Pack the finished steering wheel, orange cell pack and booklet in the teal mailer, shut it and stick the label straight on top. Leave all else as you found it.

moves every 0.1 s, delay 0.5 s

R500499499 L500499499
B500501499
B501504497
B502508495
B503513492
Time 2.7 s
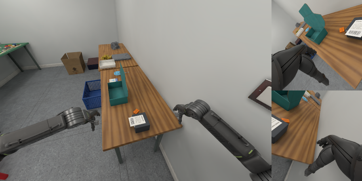C539 R564629344500600500501500600080t513490603i518589604m503590605r489590602l476588586e606602260 L439629334500600500499500400081t513510603i518411604m503410605r489410602l476412586e379579263 E500539

B504517489
B505521486
B506524484
B507528481
B508532478
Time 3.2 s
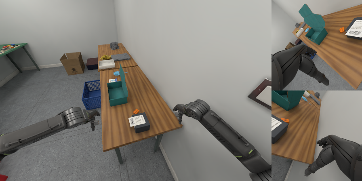C539 R564629344500600500501500600080t513490603i518589604m503590605r489590602l476588586e605602260 L439629334500600500499500400081t513510603i518411604m503410605r489410602l476412586e378579263 E500539

B509536476
B510540474
B510543472
B511546469
B513549467
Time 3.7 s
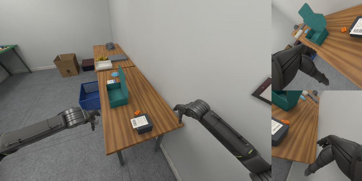C539 R564629344500600500501500600080t513490603i518589604m503590605r489590602l476588586e606602260 L439629334500600500499500400081t513510603i518411604m503410605r489410602l476412586e378579263 E500539

B514553465
B514555463
B515558461
B516560459
B517562458
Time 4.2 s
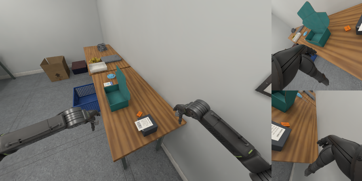C539 R564628344500600500501500600080t513490603i518589604m503590605r489590602l476588586e606602260 L439629334500600500499500400081t513510603i518411604m503410605r489410602l476412586e379579264 E500539

B517564457
B518566456
B518568455
B518570454
B519571452
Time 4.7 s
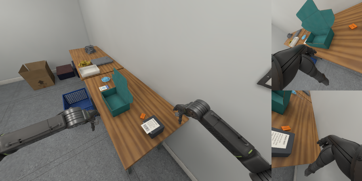C539 R564628344500600500501500600080t513490603i518589604m503590605r489590602l476588586e606602260 L439629334500600500499500400081t513510603i518411604m503410605r489410602l476412586e379579264 E500539

B520571452
B520571452
B519572452
B519573451
B520573451
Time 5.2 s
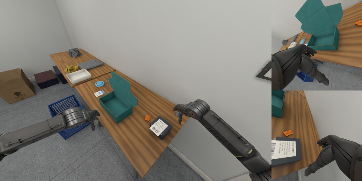C539 R564628344500600500501500600080t513490603i518589604m503590605r489590602l476588586e606602260 L439629334500600500499500400081t513510603i518411604m503410605r489410602l476412586e379579264 E500539

B520572451
B520572452
L501500500 B519571452
B519570453
B518569454
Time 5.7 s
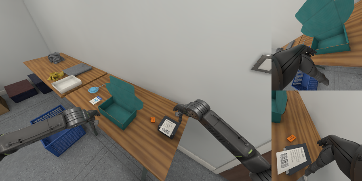C539 R564628344500600500501500600080t513490603i518589604m503590605r489590602l476588586e606602260 L439629334500600500499500400081t513510603i518411604m503410605r489410602l476412586e379579264 E500539

B518568455
B518566455
B517564457
B516562458
B516560460
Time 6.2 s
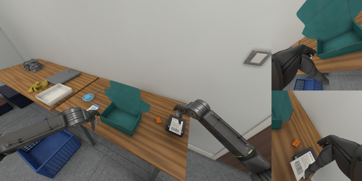C539 R564628344500600500501500600080t513490603i518589604m503590605r489590602l476588586e606602260 L439629334500600500499500400081t513510603i518411604m503410605r489410602l476412586e379579264 E500539

B515557461
R501500499 B514554464
B513552465
B513549467
B512546469
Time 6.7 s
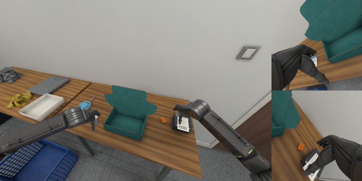C539 R564628344500600500501500600080t513490603i518589604m503590605r489590602l476588586e606602260 L439629334500600500499500400081t513510603i518411604m503410605r489410602l476412586e379579264 E500539

B511542472
B510539474
B509535476
B507532479
B506528482
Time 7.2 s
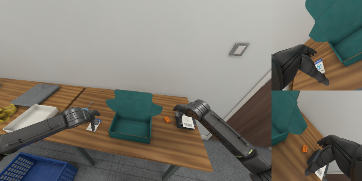C539 R564629344500600500501500600080t513490603i518589604m503590605r489590602l476588586e607602260 L439629334500600500499500400081t513510603i518411604m503410605r489410602l476412586e379579263 E500539

B506524484
B505520486
B504516489
B503512492
B502508495
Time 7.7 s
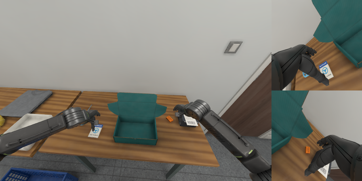C539 R564629344500600500501500600080t513490603i518589604m503590605r489590602l476588586e607602260 L439629334500600500499500400081t513510603i518411604m503410605r489410602l476412586e379579263 E500539

hold
hold
hold
hold
hold
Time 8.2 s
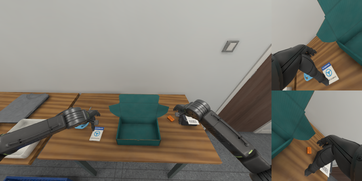C539 R564629344500600500501500600080t513490603i518589604m503590605r489590602l476588586e607602260 L439629334500600500499500400081t513510603i518411604m503410605r489410602l476412586e379579263 E500539

hold
R500501499 L500501499
R500507499e499508501 L500507499e500508501
R501516499e499517501 L500516499e500517501
R500525499e499525501 L500525499e500526500
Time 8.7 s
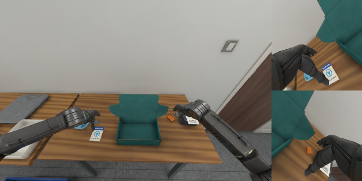C539 R564629344500600500501500600080t513490603i518589604m503590605r489590602l476588586e606602260 L439629334500600500499500400081t513510603i518411604m503410605r489410602l476412586e379579263 E500539

R500530499e499529500 L500530499e501530500
R500531499e499530500 L500531499e501530500
R500527499e500529501 L500527499e500529501
R500518499e500522502 L500518499e500522501
hold
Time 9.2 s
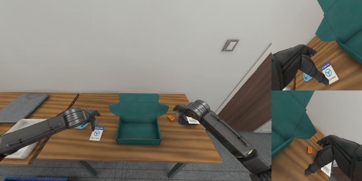C539 R564629344500600500501500600080t513490603i518589604m503590605r489590602l476588586e606602260 L439629334500600500499500400081t513510603i518411604m503410605r489410602l476412586e379579263 E500539

R500503499
hold
hold
E500503
E499518
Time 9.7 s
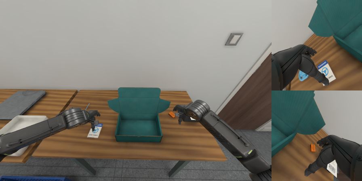C539 R564629344500600500501500600080t513490603i518589604m503590605r489590602l476588586e606602260 L439629334500600500499500400081t513510603i518411604m503410605r489410602l476412586e379579263 E500539

E498537
E498547
E499538
hold
hold
hold
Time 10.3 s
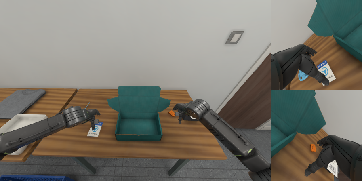C541 R564628344500600500501500600080t513490603i518589604m503590605r489590602l476588586e606601260 L439628334500600500499500400081t513510603i518411604m503410605r489410602l476412586e379578263 E500541

hold
hold
hold
L488502504501501500500t500498501i500502501m500502500r500502500l500501501
L474505510502501500500t500493502i500504501
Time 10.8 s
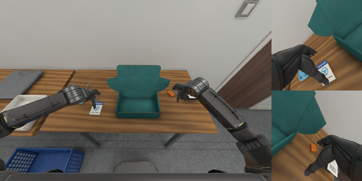C550 R563625346500600500500500600080t513490603i518589604m503590605r489590602l476588586e606598263 L438625335500600500500500400081t513510603i518411604m503410605r489410602l476412586e379575264 E500550

L457508518504502500500t500499500i500501500
L444511523505502500500
L436512527506503500500
L432513528506503500500
L431512529506503500500
L431512529506503500500
L432515529507502500500
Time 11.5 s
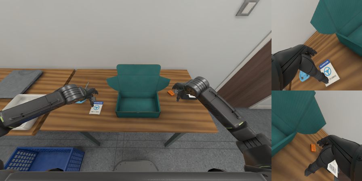C550 R563625346500600500500500600080t513490603i518589604m503590605r489590602l476588586e606598263 L430627339500600502499502400081t513507604i518414605m503412605r490412602l476413586e376572260 E500550

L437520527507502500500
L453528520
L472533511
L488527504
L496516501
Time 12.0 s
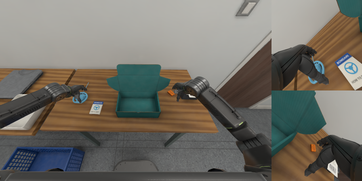C550 R563625346500600500500500600080t513490603i518589604m503590605r489590602l476588586e606598263 L405632351501600508494509401081t513509603i518412604m503412605r490412602l476413586e374570257 E500550

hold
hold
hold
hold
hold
